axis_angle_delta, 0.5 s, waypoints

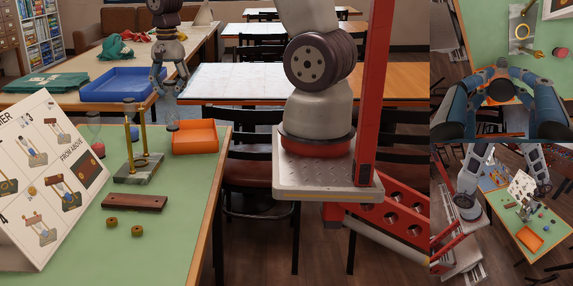R 652 -234 1000, 0 1 -100, 100 -6 0, 22, tips 19 -18 146, 18 20 146, -18 20 146, -18 -18 146. Base. Camera 369 939 1337, 12 -91 -39, -99 -12 -3

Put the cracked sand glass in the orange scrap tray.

position: -3.7 -11.5 -4.9; rotation: -0.78 0.63 0.02 0.4; gripper: 0.8; thumb: 0.0 0.9 -0.3; index: 0.0 -1.2 -0.4; middle: 0.0 -1.4 -0.5; ring: 0.0 1.2 -0.4
base: 0.0 0.0 0.0
